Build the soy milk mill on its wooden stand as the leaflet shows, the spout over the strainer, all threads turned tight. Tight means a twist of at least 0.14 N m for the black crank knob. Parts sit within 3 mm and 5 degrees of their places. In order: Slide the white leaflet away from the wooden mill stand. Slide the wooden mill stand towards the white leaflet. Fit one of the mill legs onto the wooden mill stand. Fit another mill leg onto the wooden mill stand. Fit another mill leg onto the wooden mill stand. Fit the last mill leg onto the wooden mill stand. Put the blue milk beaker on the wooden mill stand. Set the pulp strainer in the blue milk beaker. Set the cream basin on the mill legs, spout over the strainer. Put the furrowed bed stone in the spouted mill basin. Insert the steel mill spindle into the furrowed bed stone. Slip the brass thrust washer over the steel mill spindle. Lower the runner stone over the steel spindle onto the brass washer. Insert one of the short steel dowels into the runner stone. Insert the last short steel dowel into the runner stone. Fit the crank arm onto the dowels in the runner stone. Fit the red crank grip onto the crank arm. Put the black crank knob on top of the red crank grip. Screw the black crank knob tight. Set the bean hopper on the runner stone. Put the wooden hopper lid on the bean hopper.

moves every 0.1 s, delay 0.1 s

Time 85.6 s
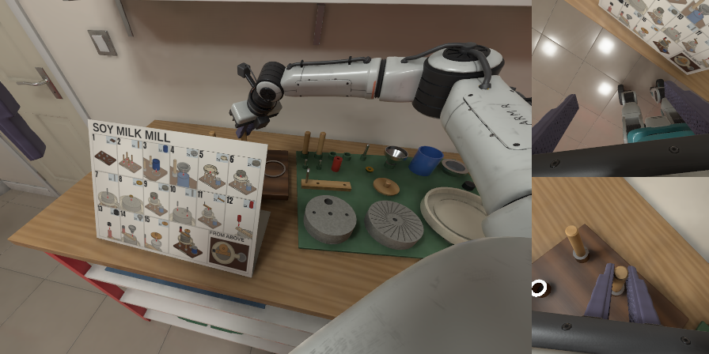C543 R481592400466578552584500555019e570528331 L427532285500600500586500550128e404479215 E470543

R499508501
R500504500
R499504500e499499500
R499506500e499499500
R499505500
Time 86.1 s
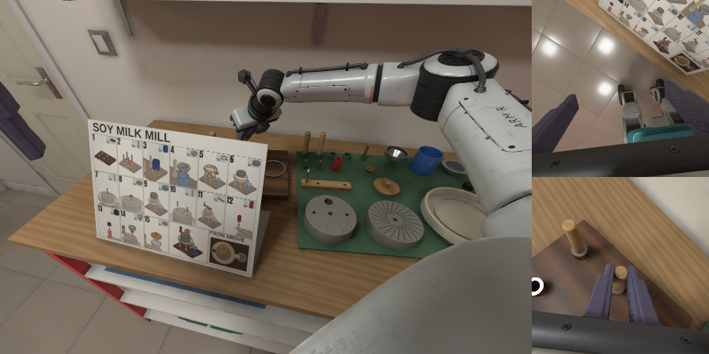C543 R481596400466578552584500555019e569528331 L427533285500600500586500550128e404479215 E470543

hold
R500503500
hold
hold
R500500500
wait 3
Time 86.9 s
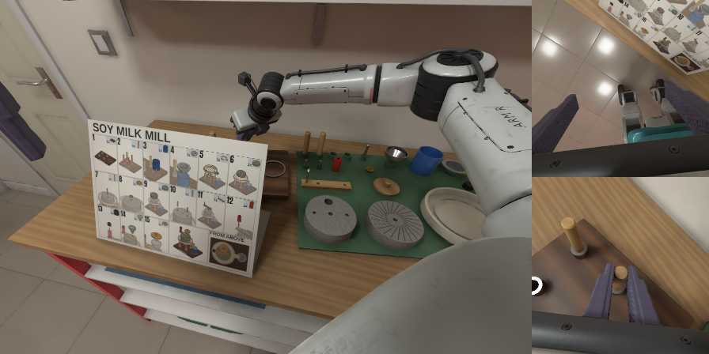C543 R481596400466578552584500555019e570529331 L427533285500600500586500550128e404479215 E470543

R500501500500500500515
hold
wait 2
R500500501
hold
hold
